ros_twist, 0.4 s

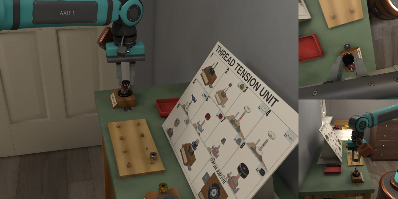R 520 450 107, 0 0 -100, -96 -27 0, 26. Camera 664 -532 616, -6 86 -50, 100 8 2

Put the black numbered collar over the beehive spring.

twist: {linear: {x: -0.016, y: 0.073, z: -0.012}, angular: {x: 0.00, y: 0.00, z: 0.04}}
gripper: {position: 0.022}
